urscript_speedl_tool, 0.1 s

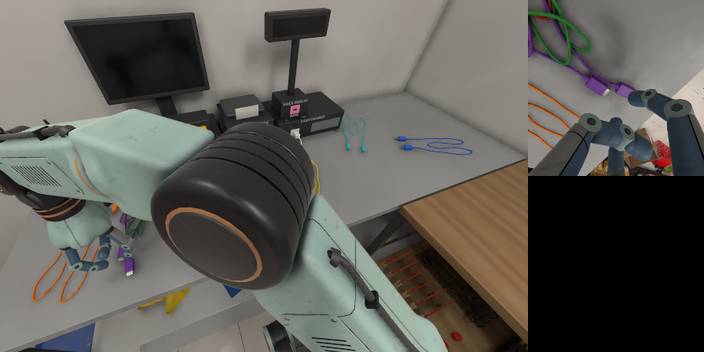R -327 441 181, 6 99 -11, 45 -13 -88, 36, tips 0 29 102, 22 12 146, -21 12 147. Base. Head -21 47. Camera 490, 0 73 68, 100 0 0

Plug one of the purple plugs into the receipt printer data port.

speedl(in_tool([0.013, -0.007, 0.019, 0.00, 0.00, 0.00]), a=5)
rq_move(190)
set_thumb([0.000, 0.000, 0.000])
set_index([0.000, 0.000, 0.000])
set_middle([0.000, 0.000, 0.000])
set_base([0.000, 0.000, 0.00])
set_head([0.00, 0.00])
